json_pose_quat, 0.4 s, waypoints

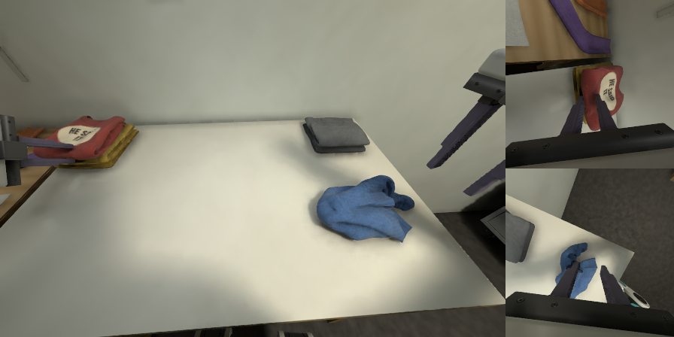R 375 -320 152, 0 0 -100, -93 -37 0, 51. L 481 495 66, 73 8 -68, 68 7 73, 26. Base. Head 3 46. Camera 151 4 377, 70 3 -72, 5 -100 0
{"right": {"position": [0.375, -0.320, 0.152], "rotation": [0.002, 0.828, -0.561, 0.000], "gripper": 0.051}, "left": {"position": [0.481, 0.495, 0.066], "rotation": [0.266, 0.611, 0.683, 0.299], "gripper": 0.026}, "base": [0.000, 0.000, 0.000], "head": [0.050, 0.798]}

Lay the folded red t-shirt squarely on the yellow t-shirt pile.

{"left": {"position": [0.455, 0.492, 0.087], "rotation": [0.217, 0.631, 0.705, 0.243], "gripper": 0.030}}
